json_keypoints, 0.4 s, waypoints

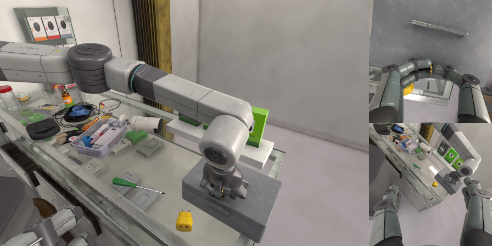R 369 -221 365, 24 83 -51, 91 -1 41, 126, tips 0 -75 146, 12 74 147, -12 74 147. L 670 33 88, 18 25 -95, 81 -59 0, 0, tips 0 9 129, 12 -7 130, -12 -6 130. Camera 504 -313 539, 15 84 -52, 98 -17 0
{"right": {"points": [340.6, -319.9, 426.4, 302.9, -220.3, 334.8, 435.8, -221.4, 395.4], "thumb": [0.0, -74.9, 145.6], "index": [11.5, 73.6, 146.7], "middle": [-11.5, 73.6, 146.7]}, "left": {"points": [648.6, 2.3, 202.1, 678.1, 26.7, 88.0, 661.9, 38.5, 88.1], "thumb": [0.0, 9.3, 128.6], "index": [11.5, -6.8, 130.2], "middle": [-11.5, -6.4, 130.2]}}

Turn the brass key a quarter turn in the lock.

{"right": {"points": [340.5, -319.8, 426.4, 302.9, -220.2, 334.7, 435.8, -221.3, 395.4]}, "left": {"points": [644.5, 5.6, 221.2, 682.7, 21.3, 107.1, 655.2, 44.5, 106.8], "thumb": [0.0, 19.6, 129.3], "index": [11.5, -17.4, 130.3], "middle": [-11.5, -16.9, 130.2]}}
